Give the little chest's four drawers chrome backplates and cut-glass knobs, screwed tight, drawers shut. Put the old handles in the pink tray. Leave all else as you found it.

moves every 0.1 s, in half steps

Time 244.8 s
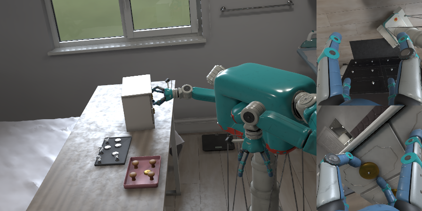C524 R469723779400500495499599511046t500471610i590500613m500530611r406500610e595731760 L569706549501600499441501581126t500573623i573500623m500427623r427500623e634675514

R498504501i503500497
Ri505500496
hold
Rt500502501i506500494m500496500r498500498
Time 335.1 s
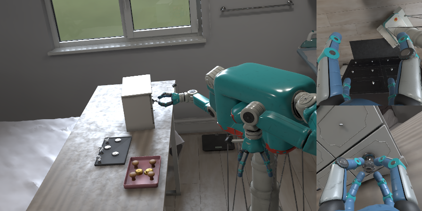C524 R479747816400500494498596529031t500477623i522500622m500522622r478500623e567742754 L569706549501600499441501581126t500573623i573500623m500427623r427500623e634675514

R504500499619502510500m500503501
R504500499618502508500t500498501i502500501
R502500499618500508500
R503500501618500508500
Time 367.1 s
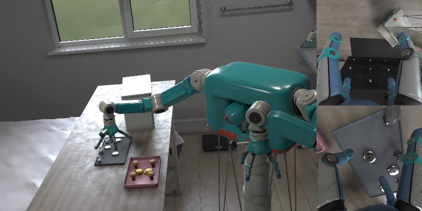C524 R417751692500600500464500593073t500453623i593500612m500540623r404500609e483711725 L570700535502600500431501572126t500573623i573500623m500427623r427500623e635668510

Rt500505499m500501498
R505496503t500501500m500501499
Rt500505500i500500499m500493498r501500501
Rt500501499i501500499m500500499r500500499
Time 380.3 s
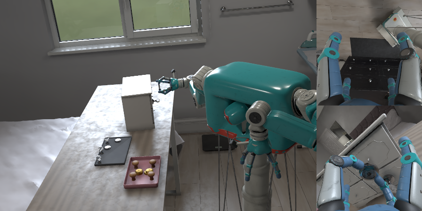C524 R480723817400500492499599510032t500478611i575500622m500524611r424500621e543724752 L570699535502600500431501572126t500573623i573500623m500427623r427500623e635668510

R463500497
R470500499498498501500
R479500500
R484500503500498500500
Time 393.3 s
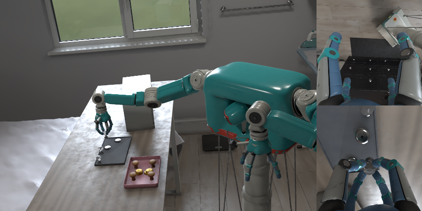C524 R402747724500600500445500583022t500483623i518500622m500518623r483500622e477701724 L570700535502600500431501572126t500573623i573500623m500427623r427500623e635668510

R516472497499498509500
R525474492499494517500
R537466490499492528500e543538536
R546454492498490534500e558528557
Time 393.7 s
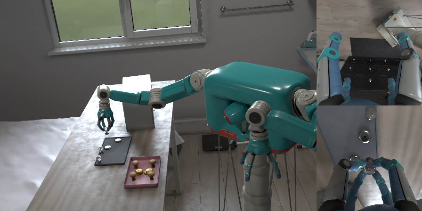C524 R405742723491600500443495582022t500483623i518500622m500518623r483500622e484707732 L570700535502600500431502572126t500573623i573500623m500427623r427500623e635668510

R553446495500488538500e567512569
R561430501500486544500e575510568
R571416511502482550500
R576406526503482549500
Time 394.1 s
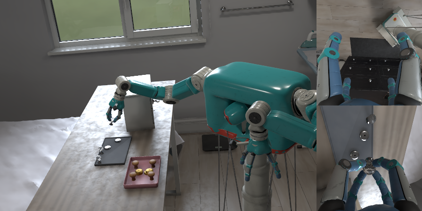C524 R416728723460592498440475576022t500483623i518500622m500518623r483500622e504711749 L570700535502600500431502572126t500573623i573500623m500427623r427500623e635668510

R577402542507482546500
R577408555507484542500
R578416565510484539500
R580424573511486534500
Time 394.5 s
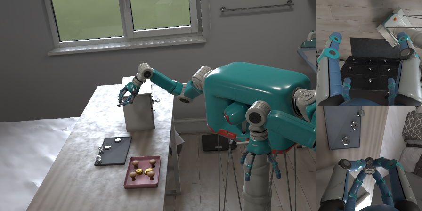C524 R434705734430571496444448565022t500483623i518500622m500518623r483500622e525715756 L570699535502600500431502572126t500573623i573500623m500427623r427500623e635668510

R583432580512486532500
R583444587512488530500
R585454592513490527500
R586466596513490527500
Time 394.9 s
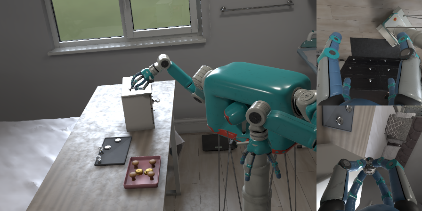C524 R451692752416554495453431554022t500483623i518500622m500518623r483500622e547718757 L570699535502600500431502572126t500573623i573500623m500427623r427500623e635668510

R587476600515490527500
R586490602515490527500
R584504603516492524500e542524467
R578520605516494524500e525528467
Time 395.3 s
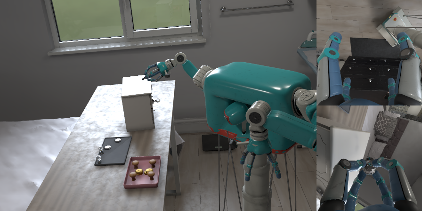C524 R470689774407537494464417543022t500483623i518500622m500518623r483500622e563722751 L570699535502600500431501572126t500573623i573500623m500427623r427500623e635668510

R572534605517494526500e512526471
R563550604517494526500e498524475
R554562602516494524500e484520482
R542578598516496524500
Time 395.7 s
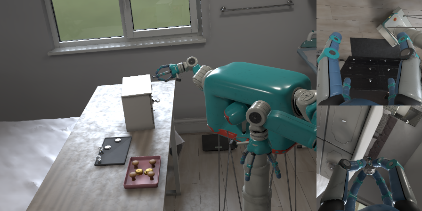C524 R483699796402519493479407531022t500483623i518500622m500518623r483500622e564726746 L570699535502600500431501572126t500573623i573500623m500427623r427500623e635668510

R527588590516498524500
R515590579513500521500
R507584567512500517500
R503566549508500512500
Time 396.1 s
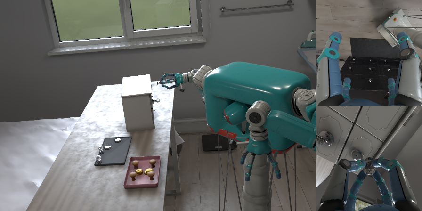C524 R487717813400504493495402521022t500483623i518500622m500518623r483500622e556726748 L570699535502600500431501572126t500573623i573500623m500427623r427500623e636668510

R500544532505500509500
R501522516
R502506508
hold
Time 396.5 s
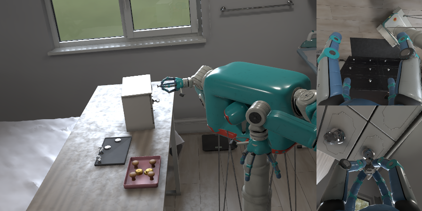C524 R487723817400500492499402519022t500483623i518500622m500518623r483500622e553724751 L570700535502600500431501572126t500573623i573500623m500427623r427500623e636668510

hold
hold
hold
R502502508
R503504510
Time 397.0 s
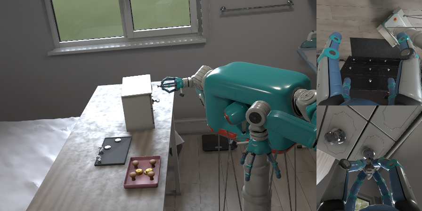C524 R487723817400500493499402519022t500483623i518500622m500518623r483500622e553723751 L570700535502600500431501572126t500573623i573500623m500427623r427500623e635668510

hold
hold
R503498503
hold
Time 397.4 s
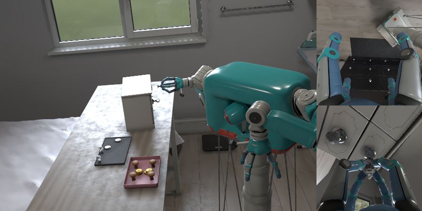C524 R487723817400500493499402519022t500483623i518500622m500518623r483500622e553723752 L570699535502600500431501572126t500573623i573500623m500427623r427500623e635668510

R497500503
R490500501
R480500498501500497500
R474500498
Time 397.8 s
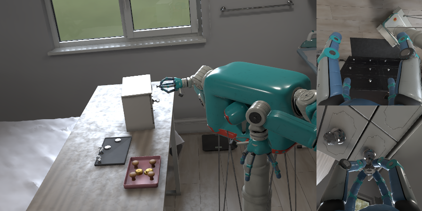C524 R485723817400500493498402519022t500483623i518500622m500518623r483500622e552724751 L570699535502600499431501572126t500573623i573500623m500427623r427500623e635668510

R476500497499498498500
R483500499499498498500
R488500502
R490500503
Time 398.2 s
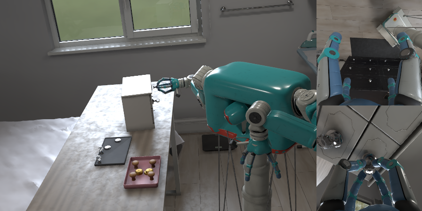C524 R480723816400502492496402518022t500483623i518500622m500518623r483500622e550724751 L570699535502600499431501572126t500573623i573500623m500427623r427500623e635668510

R495500504
R497500503
hold
hold
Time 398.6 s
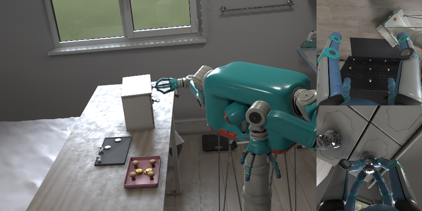C524 R479723816400502492496402518022t500483622i518500622m500518623r483500622e549724751 L570699535502600499431501572126t500573623i573500623m500427623r427500623e635668510

hold
hold
Rt500509495i488499494r512499494
R503500503496500499500i488499494r512499494
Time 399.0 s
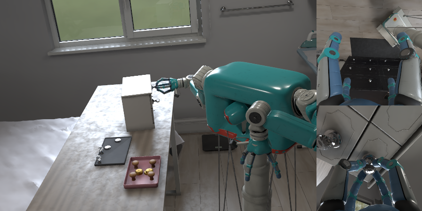C524 R479723816400502492496402518022t500483622i518500622m500518623r483500622e549724751 L570699535502600499431501572126t500573623i573500623m500427623r427500623e635668510

R501500504455500498500i488499494r512499494
R499500503410500494500i488499494r512499494
R499498503387500490500i488499494r512499494
R501500502381498490500i488499495r512499495
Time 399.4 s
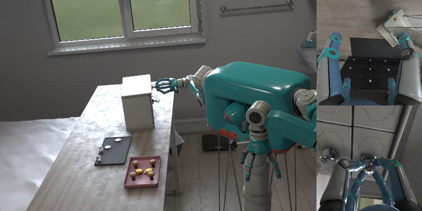C524 R478723816400501492494419559022t500483622i518500622m500518623r483500622e550723752 L570699535502600499431501572126t500573623i573500623m500427623r427500623e635668510

R501500502379498491500i488499495r512499495
R501498504379500491500i488499495r512499495
R501498504381500490500i488499494r512499494
R501498504381500490500
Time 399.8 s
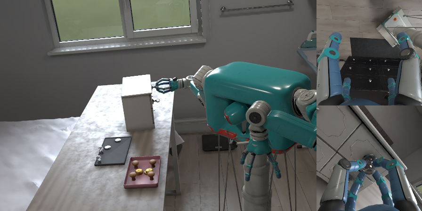C524 R478723816400499491491506599022t500483622i517500622m500518623r483500622e552722752 L570699535502600499431501572126t500573623i573500623m500427623r427500623e635668510

R501498504379500491500
R501498504379500491500i488499495r512499494
R501498504381498490500i488499495r512499494
R501500504381500490500i488499495r512499494
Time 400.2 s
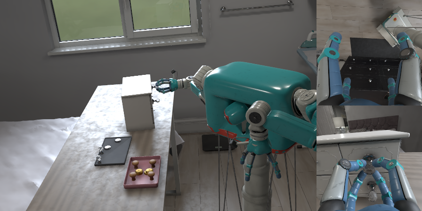C524 R478723816400498492494582557022t500483622i517500622m500518623r483500622e554722753 L570699535502600499431501572126t500573623i573500623m500427623r427500623e635668510

R501500504379500491500i488499495r513499494
R503500503381500490500i488499495r512499494
R503500503381500490500i488499494r512499494
R503500503386500491500
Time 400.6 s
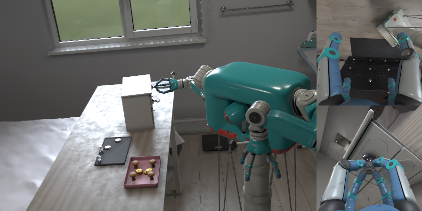C524 R478723816400498494500596472022t500483622i518500622m500518623r483500622e558721753 L570699535502600500431501572126t500573623i573500623m500427623r427500623e635668510

R506500504425500495500
R512500505470500497500i488499494r512499494
R518500505t500506498i493499497m500490496r508499496
R523500505i493499497r508499496
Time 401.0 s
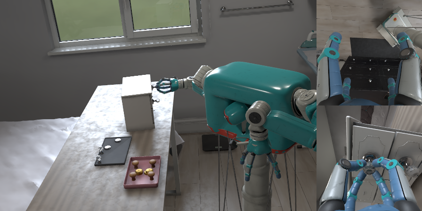C524 R479723816400499495502581441022t500483622i517500622m500518623r483500622e560720753 L570700535502600500431502572126t500573623i573500623m500427623r427500623e635668510

R517500507i493499497r508499496
R508500506t500506497i492499497r508499496
Ri492499497r508499496
Ri492499497r508499496
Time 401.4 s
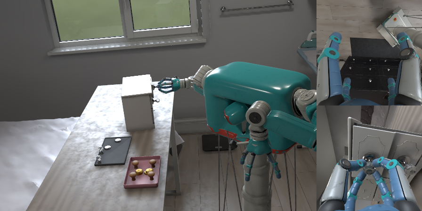C524 R482723816400499495502581441022t500483622i518500623m500518623r483500622e561719753 L570700535502600500431501572126t500573623i573500623m500427623r427500623e635668510

Ri492499496r508499496
Ri492499496r508499496
Ri492499496r508499496
Ri492499497r508499496
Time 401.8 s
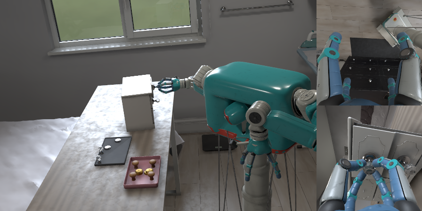C524 R482723816400499495502581442022t500483622i518500622m500518623r483500622e561719753 L570700535502600500431501572126t500573623i573500623m500427623r427500623e635668510

Ri493499497r508499496
Ri493499497r508499496
R497500503i492499497r508499496
R490500503i492499497r508499496
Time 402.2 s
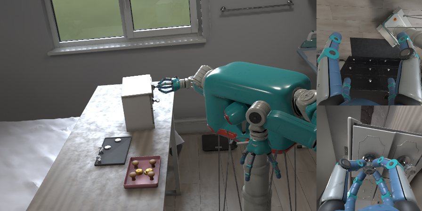C524 R481723816400499495502581442022t500483622i518500622m500518623r483500622e561719753 L570700535502600500431501572126t500573623i573500623m500427623r427500623e635668510

R484500501i492499497r508499497
R484500501t500504498i494499498m500492497r506499498
R492500502502498499500t500502499i498500499m500497499r502500499
R499500504510496499500t500499500i501500500m500501500r499500500
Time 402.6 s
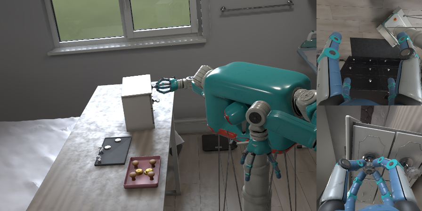C524 R478723816400499494503581442023t500482622i518500623m500518623r482500623e559719754 L570700535502600500431501572126t500573623i573500623m500427623r427500623e635668510

R506500504551498502500t500498500i502500500m500502500r498500500
R509500503594500505500t500497500i504500500m500503500r497500500
R508500504614500509500t500496500i504500500m500504500r496500500
R503500503619500510500i504500500m500505500r496500500
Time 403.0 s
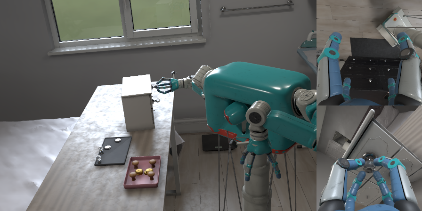C524 R479723816400500493501599486028t500480622i520500623m500520623r480500623e558721753 L570699535502600500431501572126t500573623i573500623m500427623r427500623e635668510

R501500504619500510500t500497500i503500500r496500500
R501500504619500510500t500498501
R501498504619500510500t500498501i502500501
R503498503619500510500
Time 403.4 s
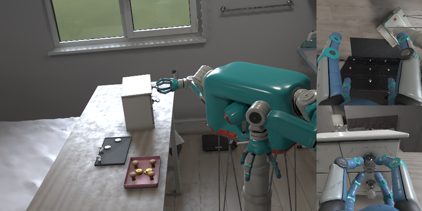C524 R479723816400500493495565576036t500476623i524500623m500525623r476500623e555722752 L570699535502600500431501572126t500573623i573500623m500427623r427500623e635668510

R503500503619500510500
R502500506619500510500
R501500504619500510500
R501500504619500510500
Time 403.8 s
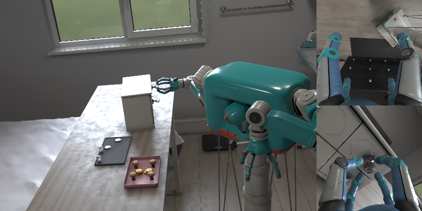C524 R479723816400500493493482598036t500475623i525500624m500525623r476500623e552724751 L570699535502600500431501572126t500573623i573500623m500427623r427500623e635668510

R503500503618500508500
R501500504619500510500t500502500i497500500m500497500r502500501
R501500504619500510500t500504499i494500498m500494498r504500499
R501500504610500508500t500504500i496500500m500497500r502500501
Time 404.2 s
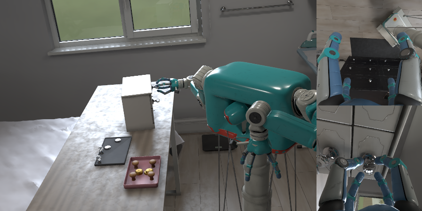C524 R479723816400500493497412548033t500477623i523500623m500523623r477500623e550724751 L570699535502600500431501572126t500573623i573500623m500427623r427500623e635668510

R501498504569500505500t500505500i494500500m500495500r505500500
Rt500504501
Rt500504500i496500500m500496500r505500500
Rt500503499i496500499m500497499r504500499
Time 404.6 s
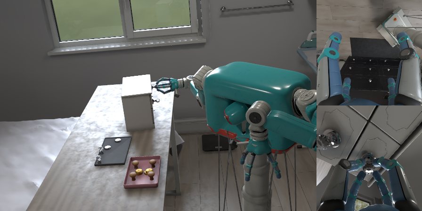C524 R479723816400500493498402519024t500481624i518500624m500519623r481500623e549724751 L570699535502600500431501572126t500573623i573500623m500427623r427500623e635668510

Rt500506497i491500496m500492496r509500496
Rt500510495i486500493m500487494r514500493
Ri486500493m500487494r514500493
hold
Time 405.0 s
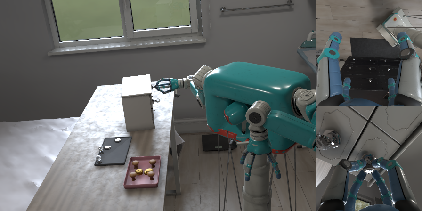C524 R479723816400500493498402520020t500483623i516500623m500517622r483500622e549724751 L570700535502600500431501572126t500573623i573500623m500427623r427500623e635668510

R501500504466500498500i487500493
R501500504418500493500
R501500502389500490500
R501500502381500490500
